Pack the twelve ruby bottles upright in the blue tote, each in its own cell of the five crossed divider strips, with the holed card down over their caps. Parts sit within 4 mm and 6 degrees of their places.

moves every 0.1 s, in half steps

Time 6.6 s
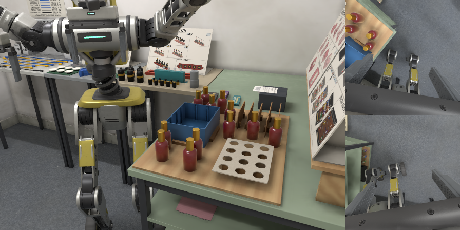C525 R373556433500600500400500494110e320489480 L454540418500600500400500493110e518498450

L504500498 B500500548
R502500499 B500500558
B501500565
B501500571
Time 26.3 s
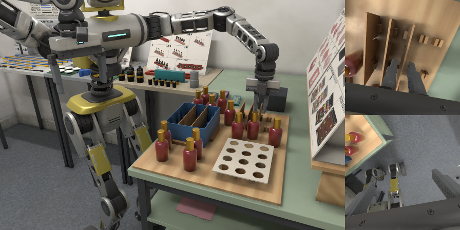C525 R440556415500600500428500431110e369489417 L579605474500600500591500459020e553527538

L499524498
L499512498500500500480
L500504500
L500502500
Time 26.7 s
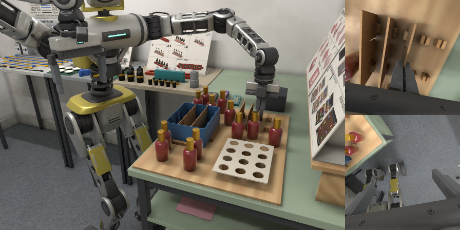C525 R440556415500600500428500431110e369489417 L579607474500600500591500459002e553528537

hold
hold
L500480500e498482501
L500452500
L499414498
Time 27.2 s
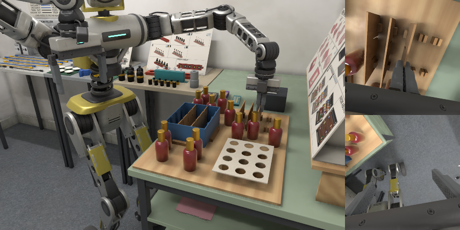C525 R440556415500600500428500431110e369489417 L579603474500600500591500459002e553525538

L497392499500502500500
L478386495500514500500
L454396490501530502500
L426430481501548502500
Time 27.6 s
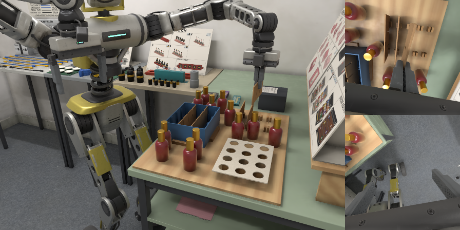C525 R440556415500600500428500431110e369489417 L574580473500600499586500449002e551516541

L404466473500562500500
L395490471502568499500e493482485
L395498471500570500500e494484476
L393502472501570502500e494490472
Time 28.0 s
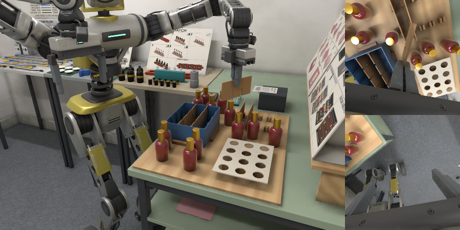C525 R440556415500600500428500431110e369489417 L550575466501600500546500411002e550512539

L393500472501570502500e493492466
L395500471501570502500e492494458
L395500471498570501500e488490455
L395504473498570501500
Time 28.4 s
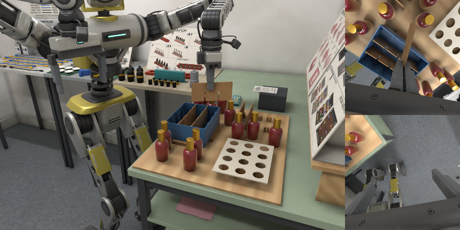C525 R440556415500600500428500431110e369489417 L527575460501600500495500400002e548510530

L398508474501566502500
L415526477501554502500
L440540483500540500500
L468532492500522500500
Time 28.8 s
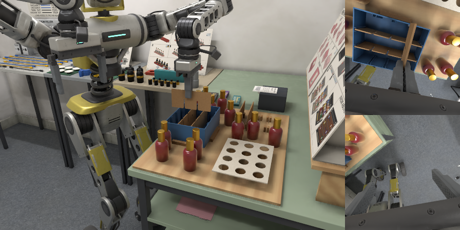C525 R440556415500600500428500431110e369489417 L511581456500600500460501409002e545511519

L490516498
L500506500
hold
hold
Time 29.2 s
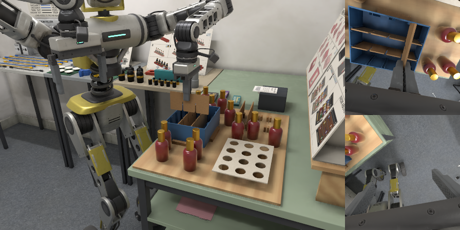C525 R440556415500600500428500431110e369489417 L510582456500600500459500409002e545512517

L500520500
L501538497498500501500
L499542498
L500536500
